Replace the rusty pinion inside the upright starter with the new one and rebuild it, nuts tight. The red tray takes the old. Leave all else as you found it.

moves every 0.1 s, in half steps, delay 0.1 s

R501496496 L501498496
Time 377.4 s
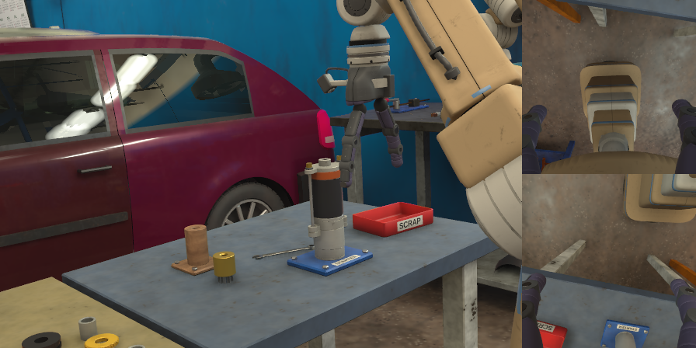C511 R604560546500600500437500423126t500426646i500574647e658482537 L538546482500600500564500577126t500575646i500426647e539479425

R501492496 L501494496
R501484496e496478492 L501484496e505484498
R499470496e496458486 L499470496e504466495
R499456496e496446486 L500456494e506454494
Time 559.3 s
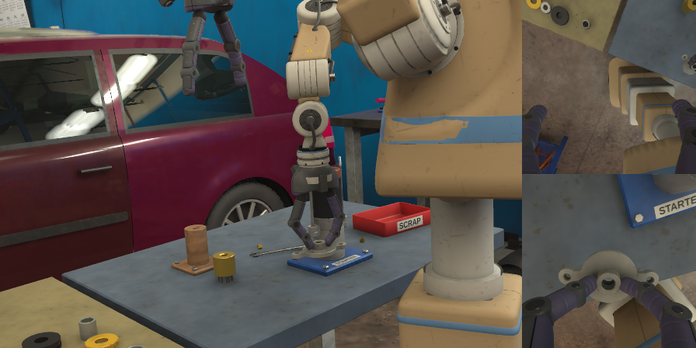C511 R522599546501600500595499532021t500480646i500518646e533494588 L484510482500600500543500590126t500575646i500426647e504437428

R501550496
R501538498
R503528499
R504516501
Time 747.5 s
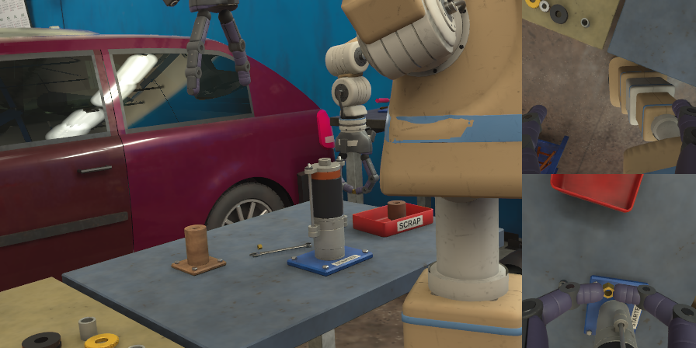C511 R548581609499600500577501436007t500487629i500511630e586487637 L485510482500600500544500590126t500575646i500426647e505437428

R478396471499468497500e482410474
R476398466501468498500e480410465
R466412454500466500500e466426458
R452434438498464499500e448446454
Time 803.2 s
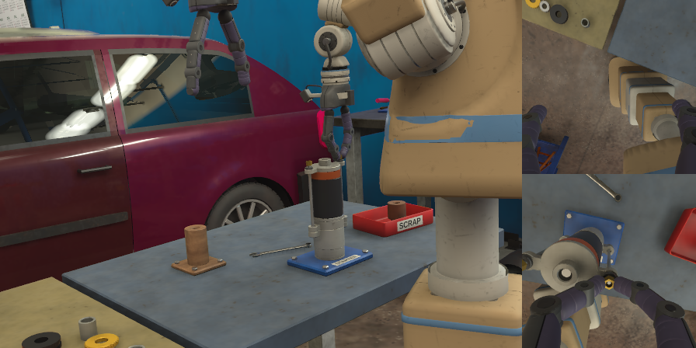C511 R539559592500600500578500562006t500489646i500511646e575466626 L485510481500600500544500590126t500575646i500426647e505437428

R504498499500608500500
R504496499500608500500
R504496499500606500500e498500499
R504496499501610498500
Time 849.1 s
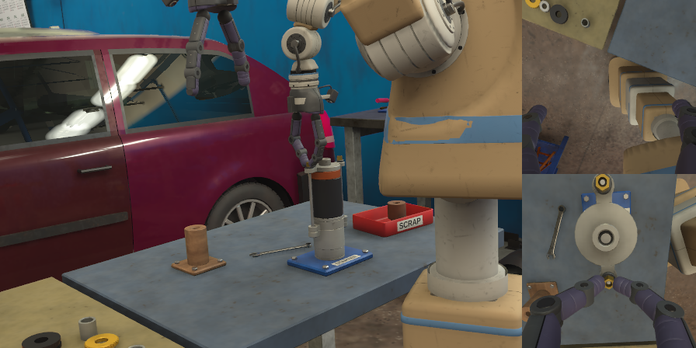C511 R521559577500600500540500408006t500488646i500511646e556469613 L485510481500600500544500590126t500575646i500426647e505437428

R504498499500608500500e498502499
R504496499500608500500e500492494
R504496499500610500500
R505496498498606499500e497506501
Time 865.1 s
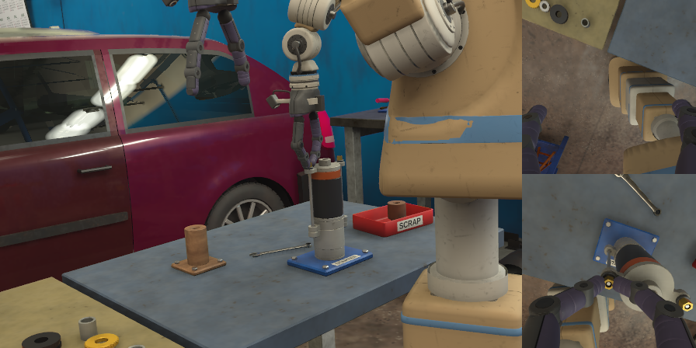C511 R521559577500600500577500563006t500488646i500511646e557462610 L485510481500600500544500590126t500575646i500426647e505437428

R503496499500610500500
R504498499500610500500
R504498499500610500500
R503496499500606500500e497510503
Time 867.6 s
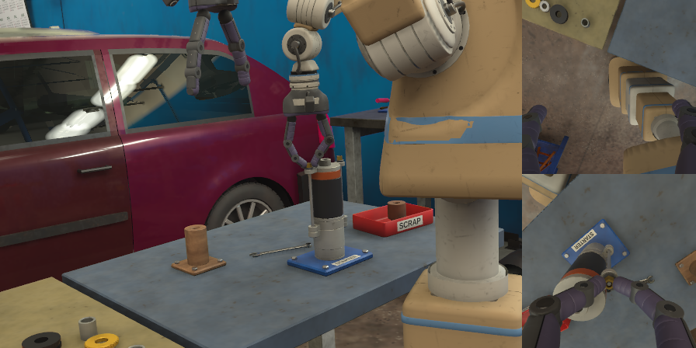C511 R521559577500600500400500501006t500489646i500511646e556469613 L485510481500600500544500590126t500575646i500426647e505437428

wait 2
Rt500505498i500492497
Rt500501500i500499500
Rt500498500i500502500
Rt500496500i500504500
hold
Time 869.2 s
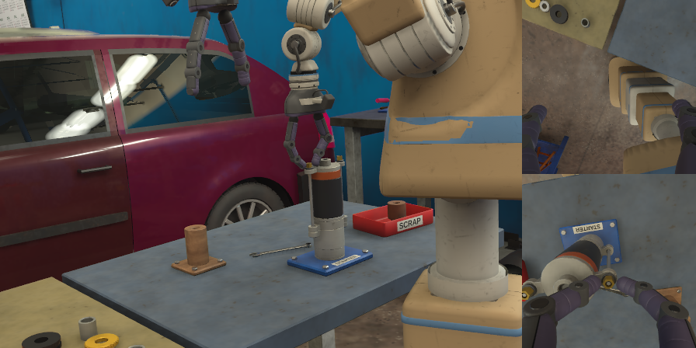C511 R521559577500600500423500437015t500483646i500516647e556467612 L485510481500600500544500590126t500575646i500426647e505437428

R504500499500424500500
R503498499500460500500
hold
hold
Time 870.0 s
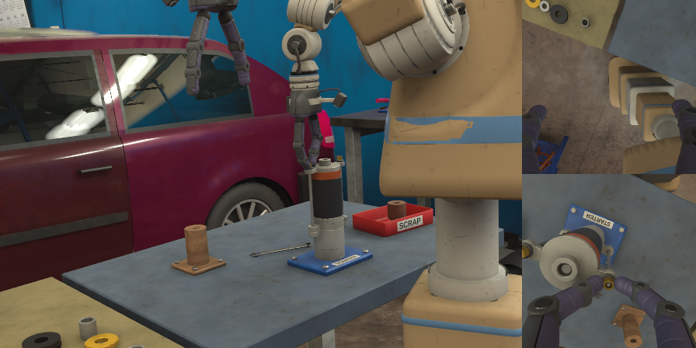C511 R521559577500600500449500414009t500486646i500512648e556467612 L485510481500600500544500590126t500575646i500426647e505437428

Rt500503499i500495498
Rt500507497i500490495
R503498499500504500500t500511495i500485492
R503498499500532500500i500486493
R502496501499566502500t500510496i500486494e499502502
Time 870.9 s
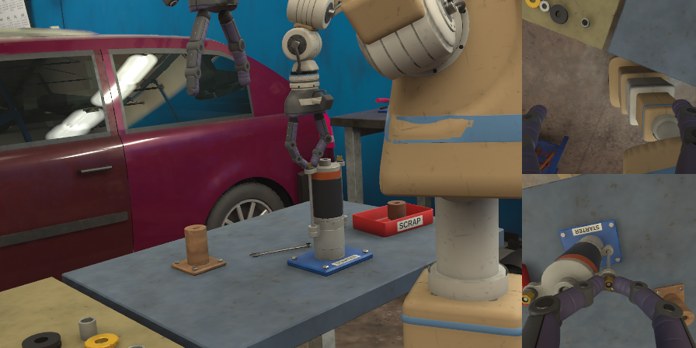C511 R521559577500600500404500471006t500488646i500511646e556469613 L485510481500600500544500590126t500575646i500426647e505437428

R502496501500556500500
Rt500507497i500490496
Ri500491496
Ri500489496
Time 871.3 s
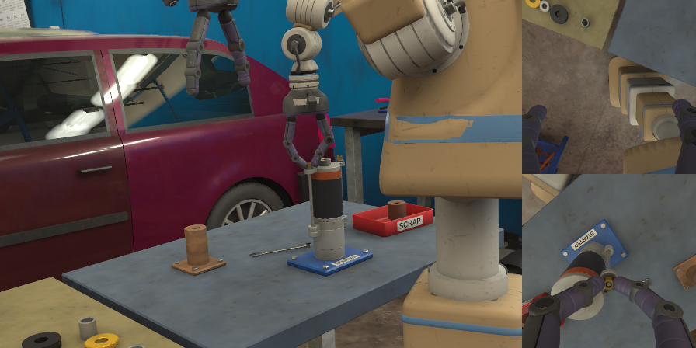C511 R521559577500600500400500495007t500488646i500511647e556470614 L485510481500600500544500590126t500575646i500426647e505437428

Rt500509497i500488495
Rt500510496i500486494
Ri500485493
R503498503t500511495
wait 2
Rt500508497i500488495
Rt500503499i500495498
Rt500499500i500501500
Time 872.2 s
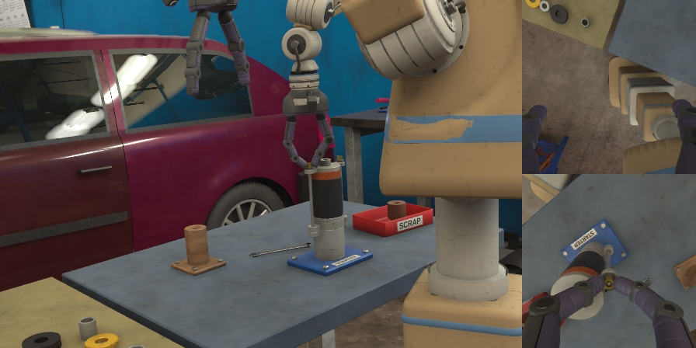C511 R521559577500600500400500495008t500487646i500512647e556470614 L485510481500600500544500590126t500575646i500426647e505437428

Rt500497500i500503500
R503496499t500495500i500505500
Rt500495500i500505500
Rt500497500i500503500
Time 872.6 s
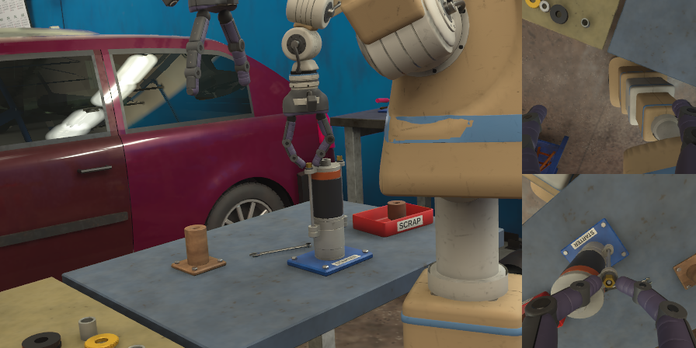C511 R521559577500600500400500495017t500482646i500516647e556470614 L485510481500600500544500590126t500575646i500426647e505437428

hold
hold
R503488499e502490494
R503478499e506482494
R504472499
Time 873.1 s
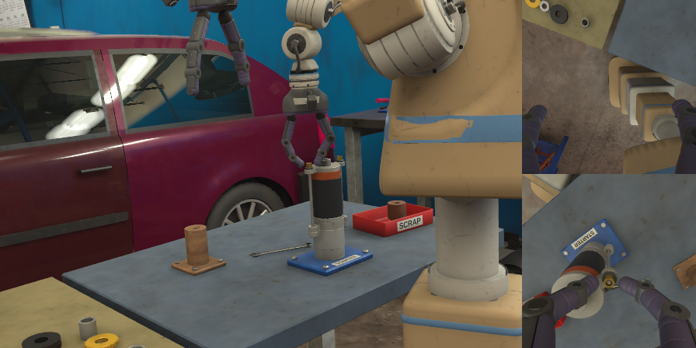C511 R521558577500600500400500495019t500481646i500517647e557468613 L485510481500600500544500590126t500575646i500426647e505437428

R503474499
R503482499
R502492501
hold
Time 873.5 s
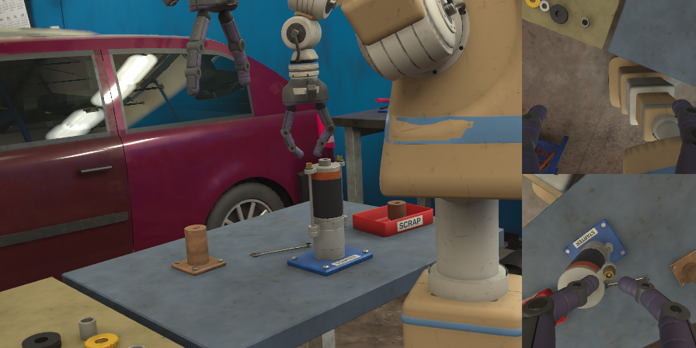C511 R521553577500600500400500495019t500481646i500517647e558466613 L485510481500600500544500590126t500575646i500426647e505437428

hold
hold
Rt500494502i500507502
Rt500477505i500524505
Rt500458503i500543503
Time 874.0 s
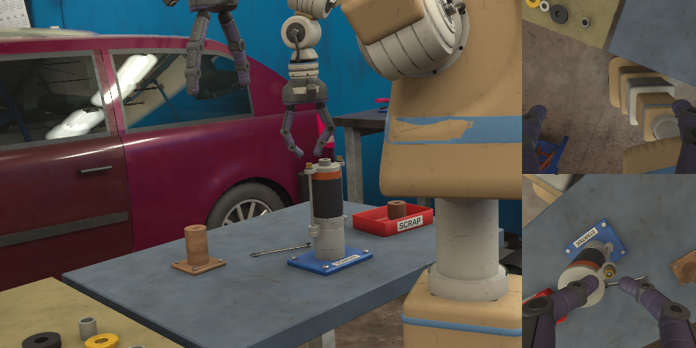C511 R521554577500600500400500495027t500478648i500521648e558466613 L485510481500600500544500590126t500575646i500426647e505437428

Rt500452497i500547497
Rt500468495i500534495
Rt500484495i500518495
Rt500495498
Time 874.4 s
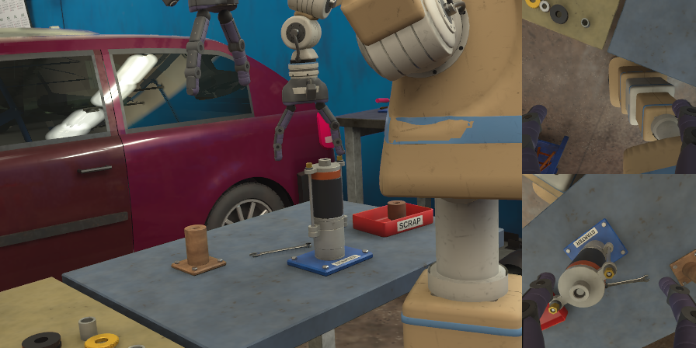C511 R521554577500600500400500495126t500427647i500571648e558466613 L485510481500600500544500590126t500575646i500426647e505437428

hold
Rt500501500i500499500
R503498499500478500500t500514500i500488500
R503498499500440500500t500513500
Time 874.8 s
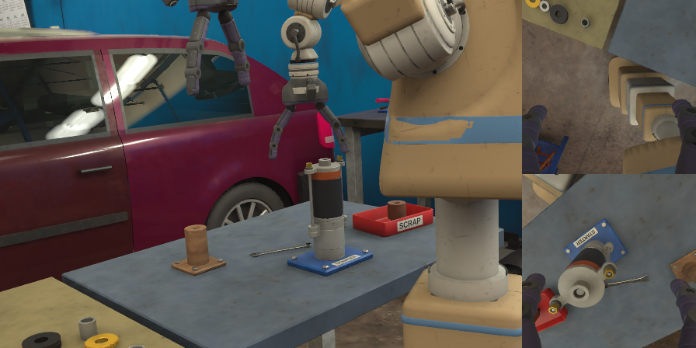C511 R521554577500600500400500493126t500427646i500572647e558466613 L485510481500600500544500590126t500575646i500426647e505437428

R503496499500416500500t500511500i500489500
R503496499500410500500t500507500i500490500e502490494
R503498499500412500500t500505500i500489500
R502498501500410500500t500505500i500489500
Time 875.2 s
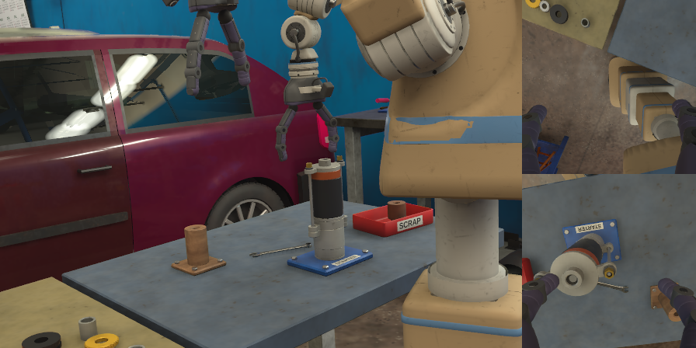C511 R521554577500600500427500431095t500443646i500555647e558464612 L485510481500600500544500590126t500575646i500426647e505437428

R502498501499408502500t500506500i500489500
R502498501499408502500t500507500i500489495e502488494
R502490507500428500500t500508500i500489491
R501480515500458500500t500508499i500487485
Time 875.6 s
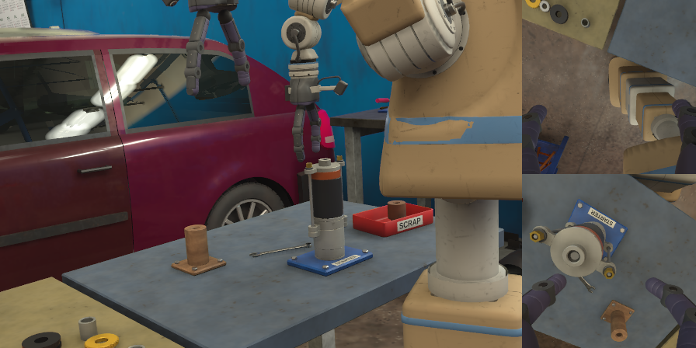C511 R521553578500600500477499403076t500450646i500542645e559461611 L485510481500600500544500590126t500575646i500426647e505437428

R502476541500472500500t500508496i500489488
R500480570500472500500t500508492i500490492
R499486593500468500500t500508490i500491498
R499494604502464501500t500511488i500494499
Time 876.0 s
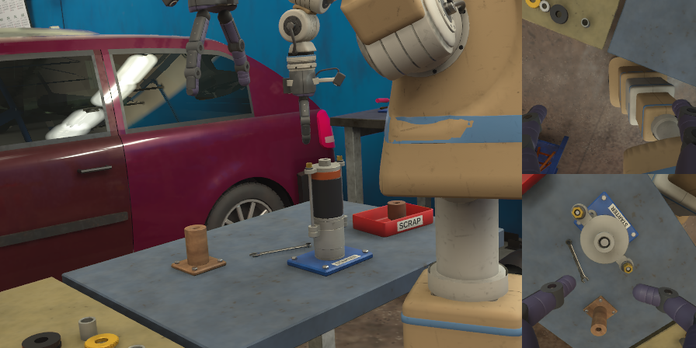C511 R521549589500600499500499400051t500461640i500528631e566460617 L485510481500600500544500590126t500575646i500426647e505437428

R499502604502464501500t500510491i500495500e528504523
R499508599502464501500t500508495i500498500e519506517
R499536574502472501500t500505499e503532522
R499572538502486501500t500504500e485556524
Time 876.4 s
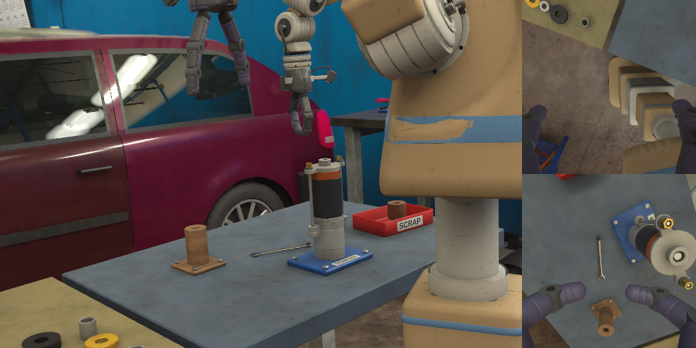C511 R520551611500600499526499403033t500472630i500522631e571463622 L485510481500600500544500590126t500575646i500426647e505437428

R502598513t500505500e477574524
R502602501e476576519
R501602496t500502500e474576512
R501602496e476580508
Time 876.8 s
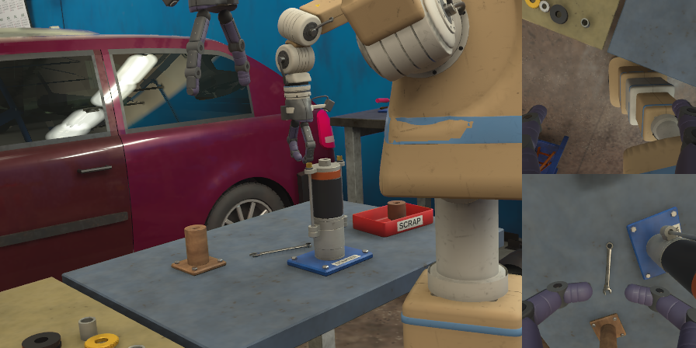C511 R520575614501600499530499404028t500477630i500522631e566479626 L485510482500600500544500590126t500575646i500426647e505437428

R503602499e478578503
R503602499
R503592499
R501578498
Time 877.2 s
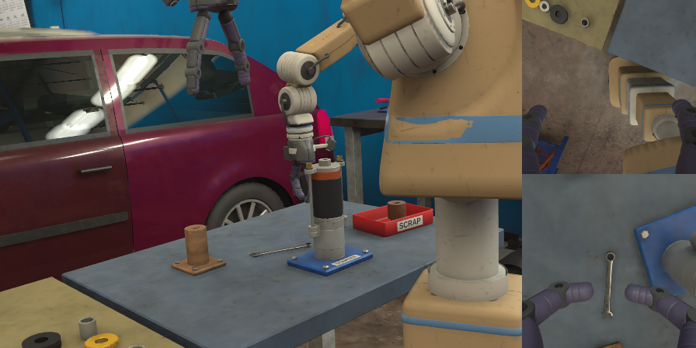C511 R520595614501600499529499404028t500478630i500522631e562495626 L485510482500600500544500590126t500575646i500426647e505437428

R501558496
R503540497
R503522499
R503508499
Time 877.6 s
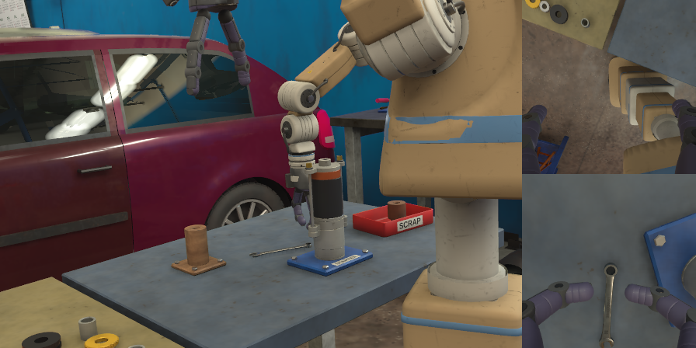C511 R520607614501600500530499404028t500478630i500522631e560502625 L485510481500600500544500590126t500575646i500426647e505437428

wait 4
R501496498
hold
hold
R501498496
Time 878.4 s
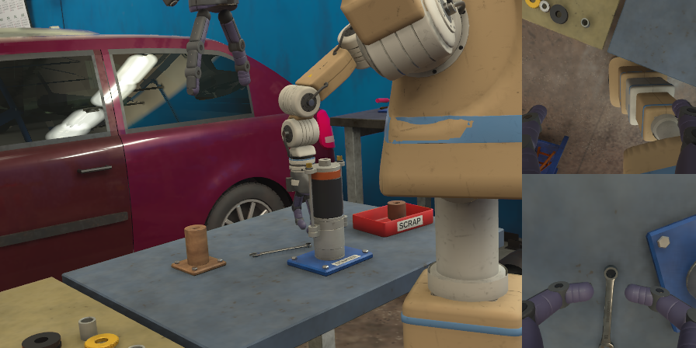C511 R520608614500600500529500404028t500478630i500522631e560502625 L485510481500600500544500590126t500575646i500426647e505437428

R503508497
R505518498
R508524496500502500500
R505526498
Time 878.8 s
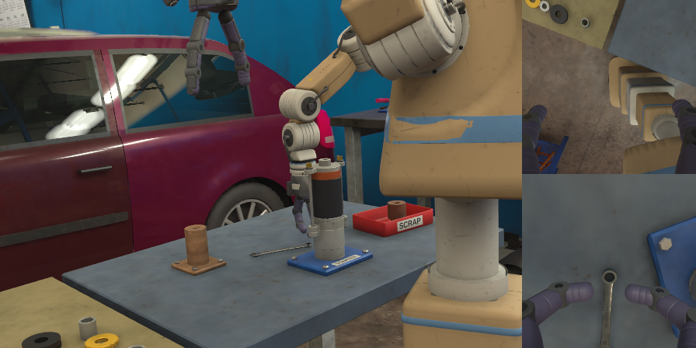C511 R521612613500600500529499404028t500478630i500522631e560505624 L485510481500600500544500590126t500575646i500426647e505437428

R503524497
R503518499e501524496
R503508499
R503500499
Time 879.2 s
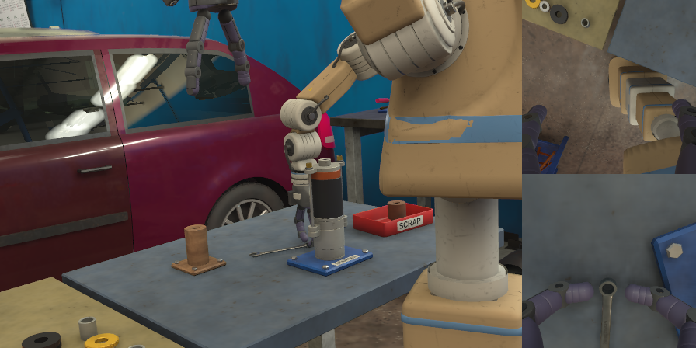C511 R521616613500600499529499404028t500478630i500522631e560509624 L485510481500600500544500590126t500575646i500426647e505437428

hold
hold
R501500498
R501504498
R500504500
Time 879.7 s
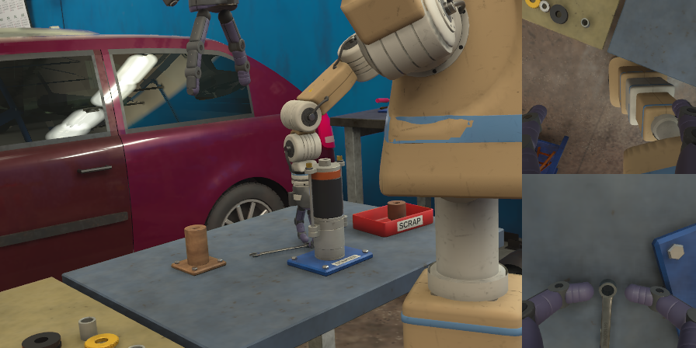C511 R521617613500600500529499404028t500478630i500522631e560509624 L485510481500600500544500590126t500575646i500426647e505437428

R502504501
R503502499
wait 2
Rt500504500i500495500
hold
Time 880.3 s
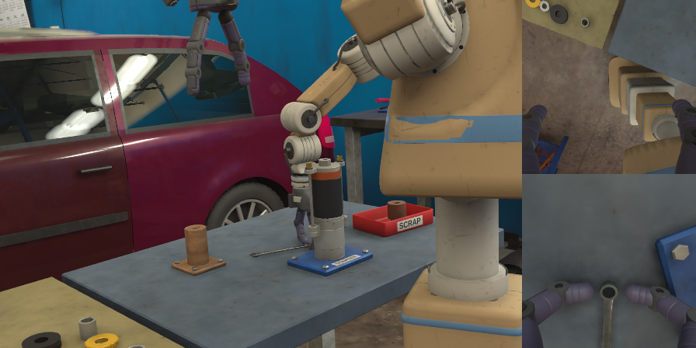C511 R521617613500600500529500404028t500478630i500522630e560510623 L485510481500600500544500590126t500575646i500426647e505437428

R503498499i500495500
Rt500503500i500495500
Ri500495500
Rt500503500i500495500
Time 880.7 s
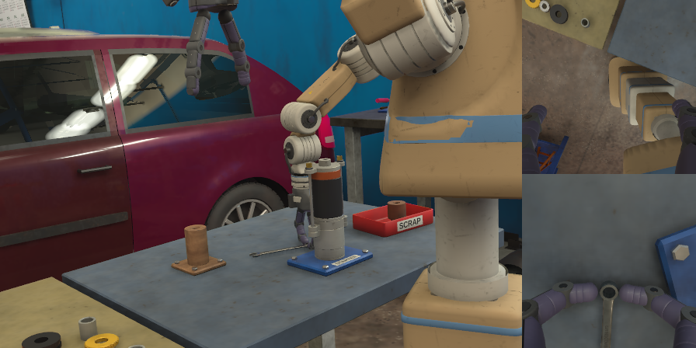C511 R521617613500600500529500404016t500483630i500515630e560510623 L485510481500600500544500590126t500575646i500426647e505437428

R503500499t500503500i500495500
Rt500499500i500500501
Rt500505497i500490495
R503498499t500512492i500481487
R503498499t500517489i500475481
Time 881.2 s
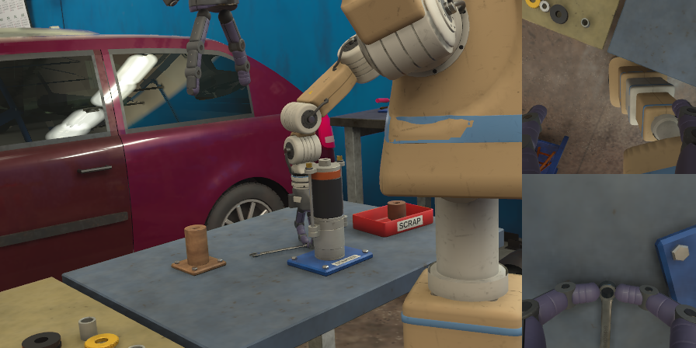C511 R521618613500600500529500404011t500484629i500512630e560510623 L485510481500600500544500590126t500575646i500426647e505437428

Ri500476482
R503498499t500518489i500474481
hold
R501500498
Rt500517489
hold
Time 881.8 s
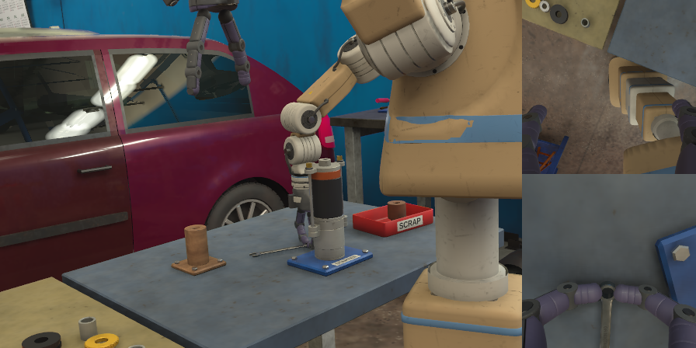C511 R521618613500600500529499404010t500485629i500512630e560510623 L485510481500600500544500590126t500575646i500426647e505437428

hold
R503498499
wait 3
R503490499
R503480499
R501462498
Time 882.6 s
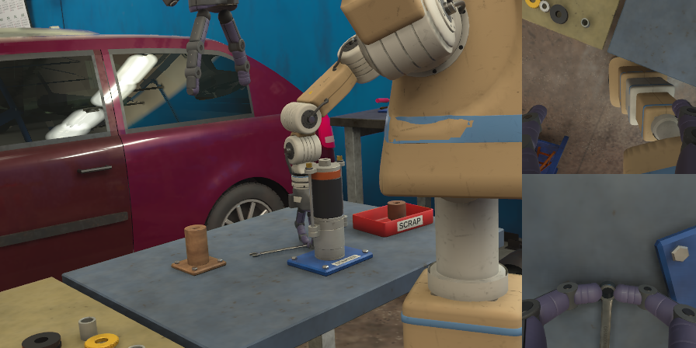C511 R521616613500600500529500404010t500485629i500512630e560509624 L485510481500600500544500590126t500575646i500426647e505437428

R501444498
R501424498
R501406498
R503398499
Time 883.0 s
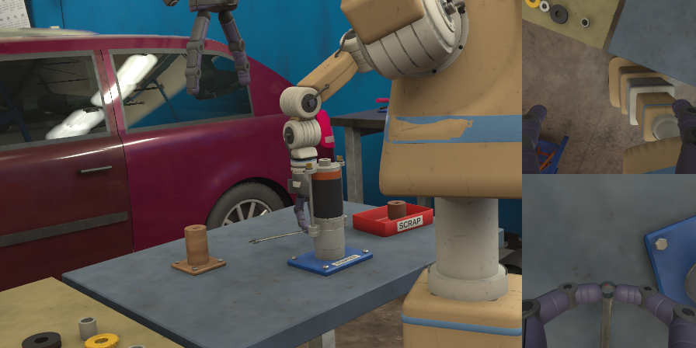C511 R521604613500600500529500404010t500485629i500512630e563499627 L485510481500600500544500590126t500575646i500426647e505437428

R503396499
R501394498e512436502
R501398498e510438497
R501396498e512440496
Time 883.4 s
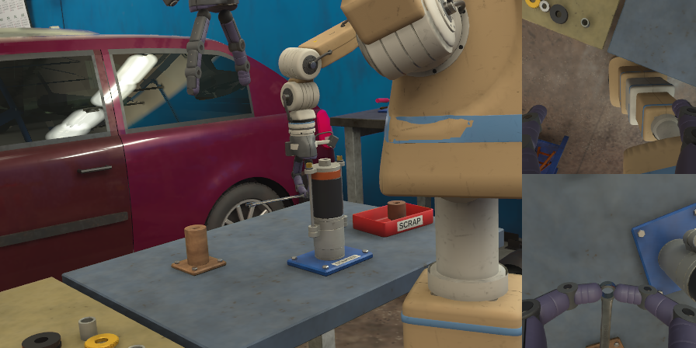C511 R521582613500600500529500404010t500485629i500512630e567486629 L485510482500600500544500590126t500575646i500426647e505437428

R501398496e510434489
R503402499e510432484
R503412499e509436480
R501430498500490500500e505446479
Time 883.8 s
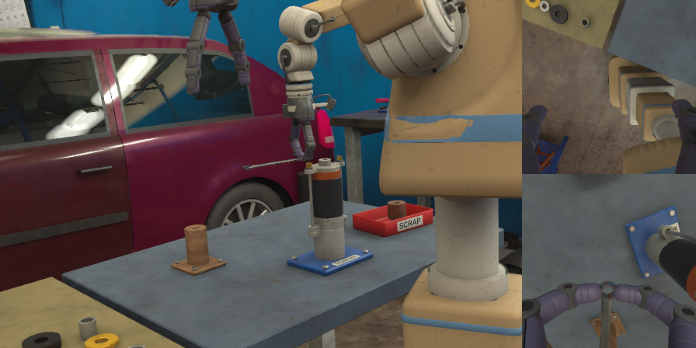C511 R521561613500600500529500404010t500485629i500512630e571472626 L485510481500600500544500590126t500575646i500426647e505437428

R499454497500480500500e498464480
R496472499500472500500
R494482500500466500500
R494488500500462500500
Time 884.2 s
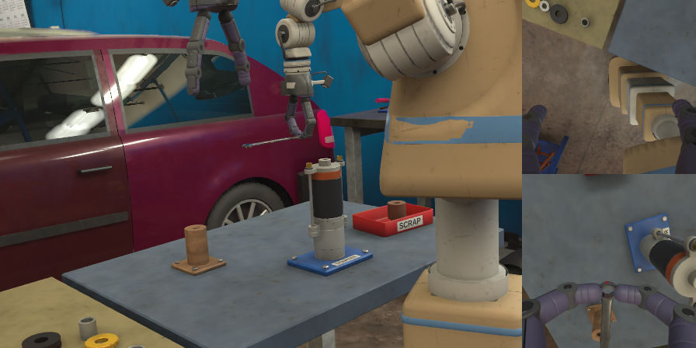C511 R520552613500600500543500410010t500485629i500512630e571466623 L485510481500600500544500590126t500575646i500426647e505437428

R494490500500460500500
R496492501500462500500
R496494499500462500500
R496494499500462500500
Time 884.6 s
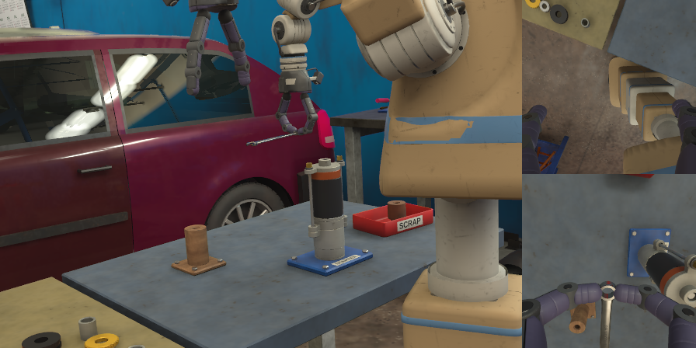C511 R518551614500600500567499426010t500485629i500512630e570465622 L485510481500600500544500590126t500575646i500426647e505437428

R494494500500462500500
R494494500501462503500
R496496501501462503500
R496496501500462500500t500517489i500473479
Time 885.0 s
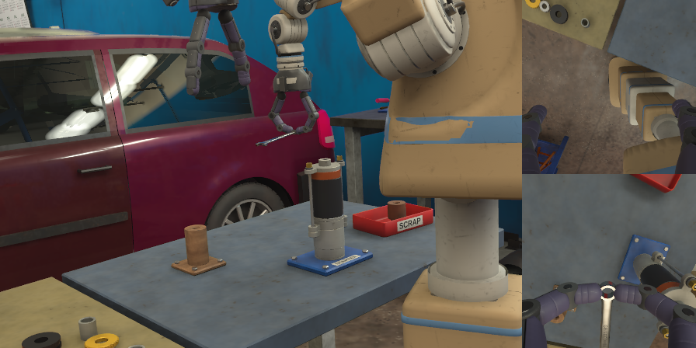C511 R517550614500600500586500448010t500485629i500512630e569464621 L485510481500600500544500590126t500575646i500426647e505437428

R496496499500462500500
R494496498500462500500
R496496499500462500500
R496498501500462500500
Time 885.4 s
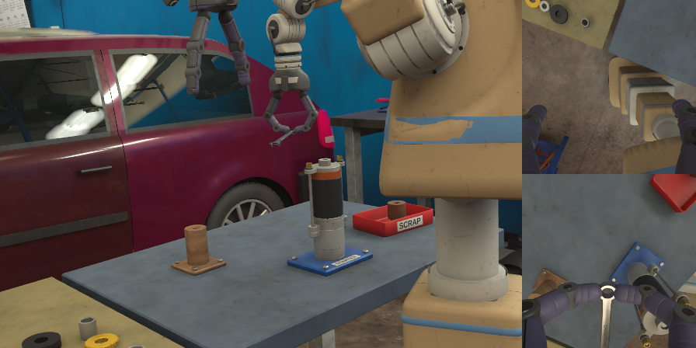C511 R515550614500600500597500475010t500485629i500512630e567463619 L485510481500600500544500590126t500575646i500426647e505437428

R496498501499464502500
R496498501499462502500
R496498499500462500500e488508498
R494498498500462500500
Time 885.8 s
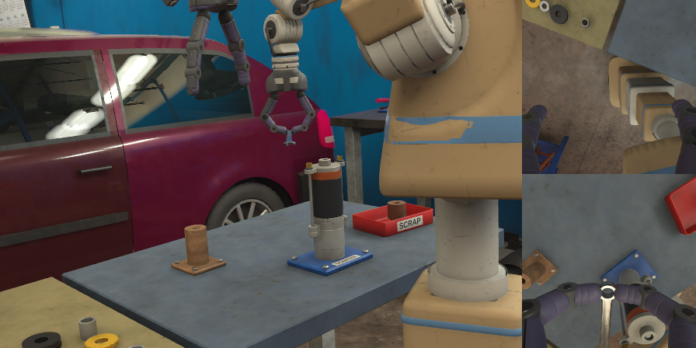C511 R514550615500600500600500504010t500485629i500512630e566463618 L485510481500600500544500590126t500575646i500426647e505437428

R496498501500464500500
R496498501500462500500
R496500499500462500500
R494500498500462500500
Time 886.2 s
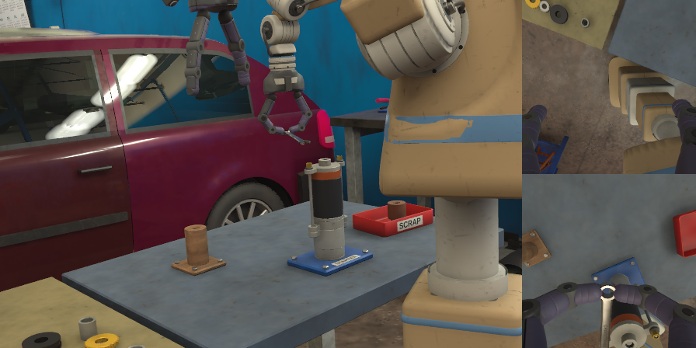C511 R512551615501600500594500535010t500485629i500512630e565463617 L485510481500600500544500590126t500575646i500426647e505437428

R494500500499462502500e489508496
R496502501499462502500e490516503
R497504501500462500500
R496506501500462500500
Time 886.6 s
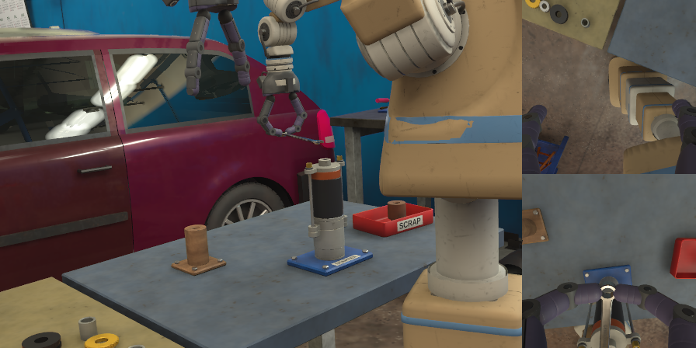C511 R510552615500600500580500560010t500485629i500512630e563464617 L485510481500600500544500590126t500575646i500426647e505437428

R496510499500464500500
R496520499500470500500e486524504
R498530499500480500500e486534510
R500530500500490500500
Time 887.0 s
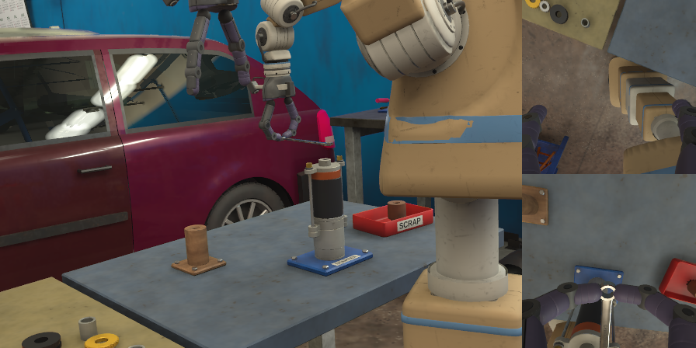C511 R509556615501600500565500576010t500485629i500512630e561468618 L485510481500600500544500590126t500575646i500426647e505437428

R503524499
R505512498
hold
hold
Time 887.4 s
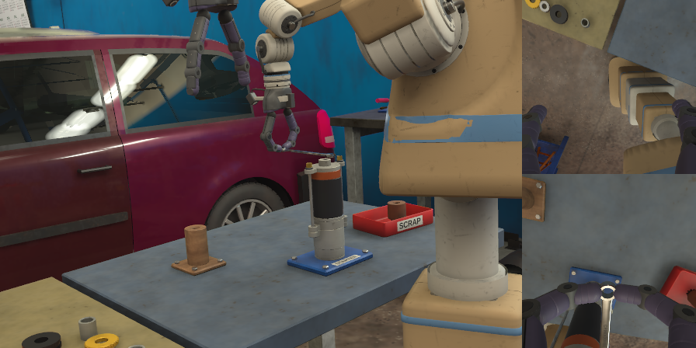C511 R509560615501600500564500577010t500485629i500512630e561470618 L485510481500600500544500590126t500575646i500426647e505437427

hold
R501494498500498500500
R503490497500496500500
R504486495500496500500
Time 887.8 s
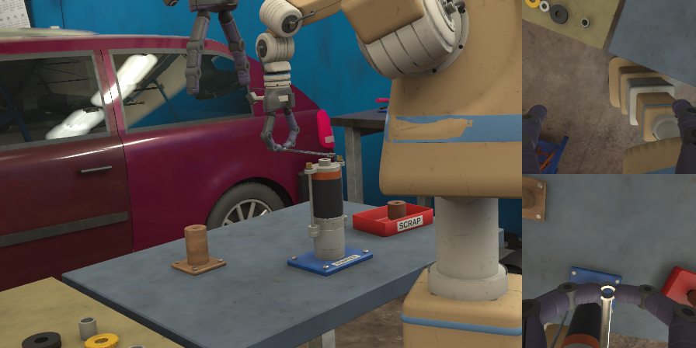C511 R509559615500600500563500578010t500485629i500512630e561470618 L485510481500600500544500590126t500575646i500426647e505437428

R505484493500496500500
R505484493500496500500
R504488495
R503492497500498500500
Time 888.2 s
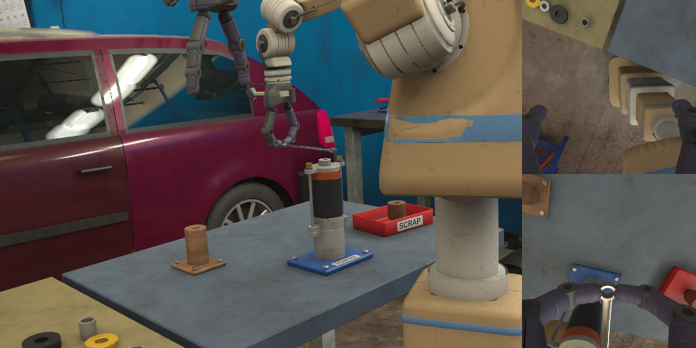C511 R510557614500600500561500579010t500485629i500512630e561468618 L485510481500600500544500590126t500575646i500426647e505437428

hold
hold
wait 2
R505498498
R508498496
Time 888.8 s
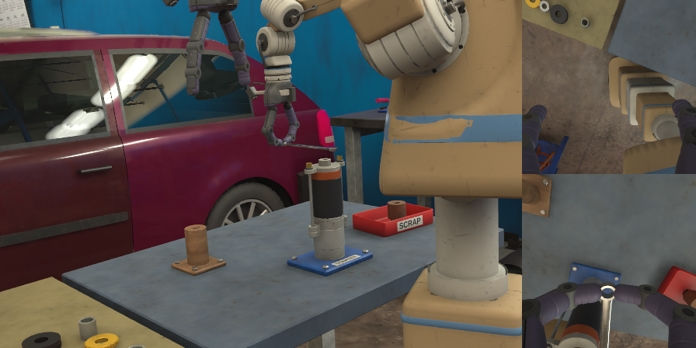C511 R510557614500600500560500580010t500485629i500512630e562468618 L485510481500600500544500590126t500575646i500426647e505437428

R508498496
R508498496
R508498496
R508498496
